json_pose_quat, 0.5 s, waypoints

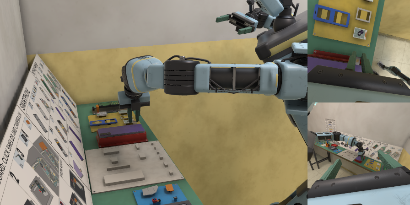R 322 -291 361, 54 84 -7, 79 -48 37, 110. L 648 32 48, 18 -35 -92, -87 -49 1, 17. Base. Camera 195 1258 501, 28 -92 -29, -96 -28 -4
{"right": {"position": [0.322, -0.291, 0.361], "rotation": [0.207, -0.565, -0.464, -0.650], "gripper": 0.110}, "left": {"position": [0.648, 0.032, 0.048], "rotation": [0.109, 0.846, -0.493, 0.172], "gripper": 0.017}, "base": [0.000, 0.000, 0.000]}

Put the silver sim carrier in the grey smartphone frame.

{"left": {"position": [0.655, 0.035, 0.042], "gripper": 0.014}}
